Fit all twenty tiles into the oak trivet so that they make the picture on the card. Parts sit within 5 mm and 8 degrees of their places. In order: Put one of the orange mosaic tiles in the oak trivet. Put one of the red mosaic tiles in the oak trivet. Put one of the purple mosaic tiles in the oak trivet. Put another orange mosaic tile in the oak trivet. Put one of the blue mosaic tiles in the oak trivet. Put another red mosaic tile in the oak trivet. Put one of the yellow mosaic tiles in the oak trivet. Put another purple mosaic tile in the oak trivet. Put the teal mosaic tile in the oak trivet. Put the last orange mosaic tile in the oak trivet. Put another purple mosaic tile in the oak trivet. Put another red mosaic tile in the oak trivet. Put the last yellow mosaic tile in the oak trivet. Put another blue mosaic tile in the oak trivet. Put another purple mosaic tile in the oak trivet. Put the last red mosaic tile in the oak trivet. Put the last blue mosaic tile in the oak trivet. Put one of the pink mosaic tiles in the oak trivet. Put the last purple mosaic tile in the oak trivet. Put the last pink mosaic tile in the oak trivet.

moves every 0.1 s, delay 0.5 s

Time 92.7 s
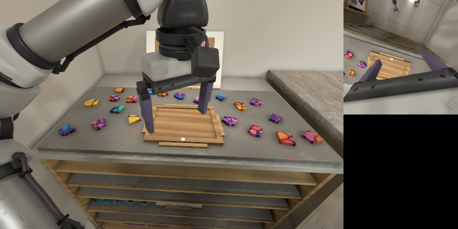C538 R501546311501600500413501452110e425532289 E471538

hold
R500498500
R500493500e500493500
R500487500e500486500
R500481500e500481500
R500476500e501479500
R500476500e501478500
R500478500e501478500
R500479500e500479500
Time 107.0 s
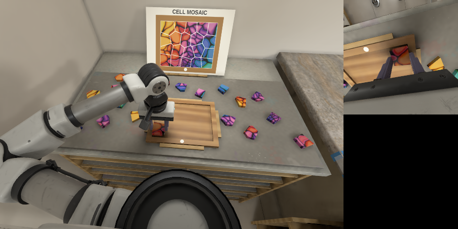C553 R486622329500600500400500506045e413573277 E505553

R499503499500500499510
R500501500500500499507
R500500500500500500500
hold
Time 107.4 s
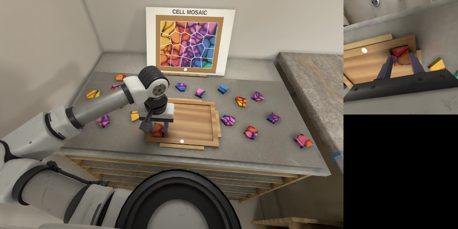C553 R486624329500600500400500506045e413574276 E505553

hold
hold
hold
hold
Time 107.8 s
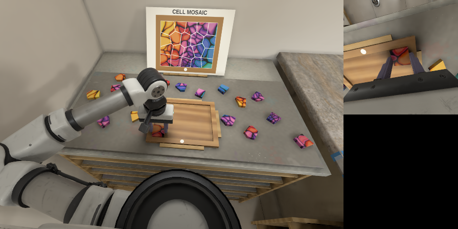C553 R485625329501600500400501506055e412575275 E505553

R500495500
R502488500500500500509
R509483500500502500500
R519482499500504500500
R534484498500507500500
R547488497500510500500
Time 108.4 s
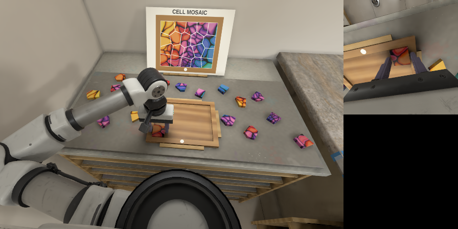C553 R485625329501600500400501506052e412575276 E505553

R557494496500512500500
R562498495500514500500
R564500495500514500500
R564500495500514499500
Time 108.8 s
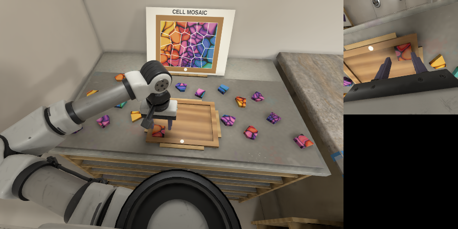C553 R491617329500600500401500510061e415570284 E505553

R564500495500514499500
R564500496500514499500
R564501496500513500500
R564501495500513500500e566500534
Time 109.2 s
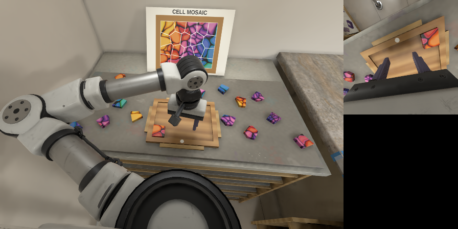C553 R513615327500600500404500527061e426566303 E505553

R564500495500514499500
R564500496500514499500
R564500496500514499500
R564500496500514499500
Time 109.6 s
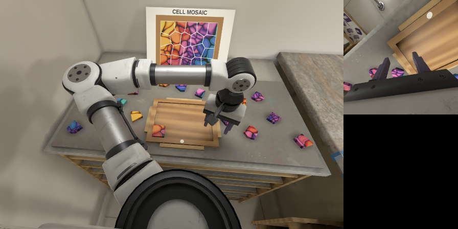C553 R541615325500600500411500546061e450562326 E505553

R564500496500514499500
R564501496500514499500
R563507496500513499500
R559513497500512499500
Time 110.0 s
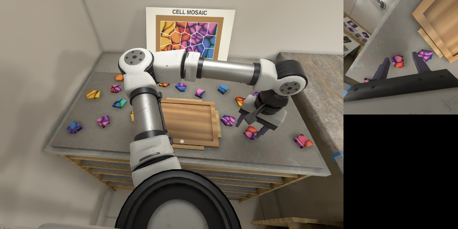C553 R569615323500600499423500563061e480562338 E505553

R549515498501511499500
R536513499501508499500
R522509500500505499500
R511506501
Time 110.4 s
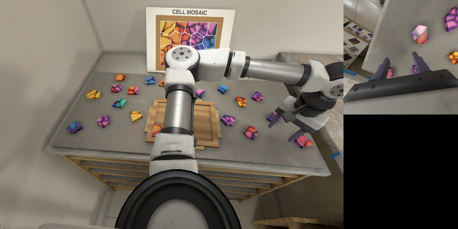C553 R600615320500600499440501580061e515562339 E505553

hold
R501501501
hold
hold
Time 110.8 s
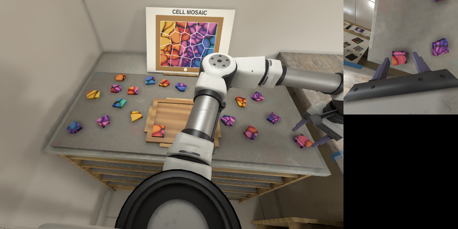C553 R618621318500600499451501587061e529565336 E505553

hold
hold
hold
R500504500
R500507500500501500500
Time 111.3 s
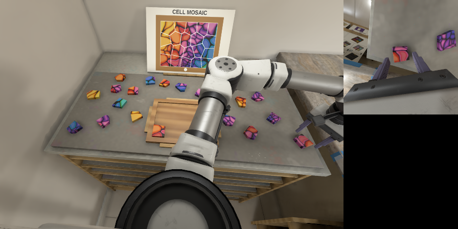C553 R621622319501600499452501588061e532566335 E505553

R500510500
R501510500
R501507500
R500504500500500500481
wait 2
R499500500
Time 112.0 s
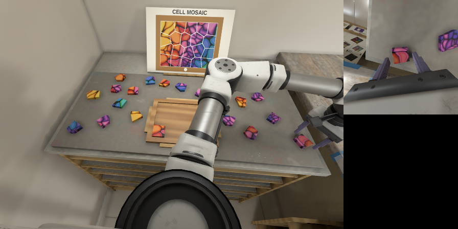C553 R621625319501600499453501588061e531567335 E505553

hold
R500500500
hold
R500500500500500500494
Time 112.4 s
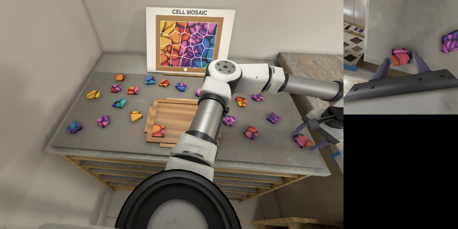C553 R621627319501600499453501588061e532568335 E505553

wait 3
R500495500
R499489500500499500500
R491483501500495501500
R480480502500489501500
R465480503500479500500
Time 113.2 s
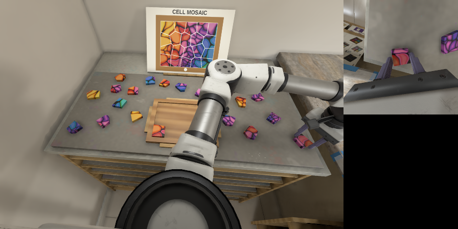C553 R621627319501600499453501588046e531568335 E505553

R452482504500471500500
R442488504500466500500e444493510
R436494504500462501500
R434498505499460501500
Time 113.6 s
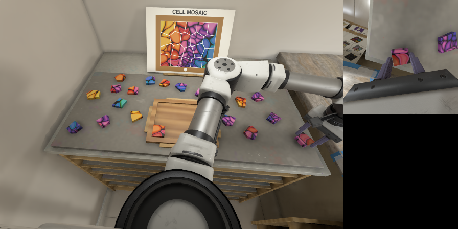C553 R619623319500600499450501587046e530566336 E505553

R434500505499460501500
R434501504499461501500
R434500504499461501500
R434500505500460501500
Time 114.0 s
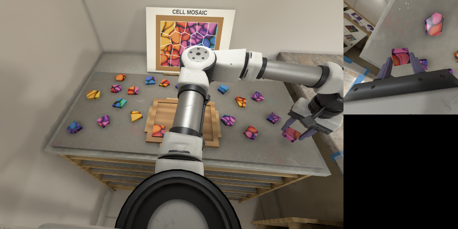C553 R600615320501600500421501561046e511561340 E505553

R434500505500460501500
R434500504499461501500
R434500504499461500500
R434500505500460500500
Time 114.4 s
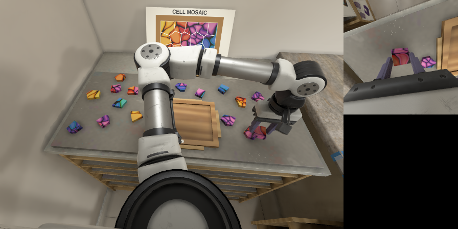C553 R568615322501600500400501499046e475558337 E505553

R434501505500460501500e443502446
R436504504500462501500
R439508504500464501500
R450511504500470501500
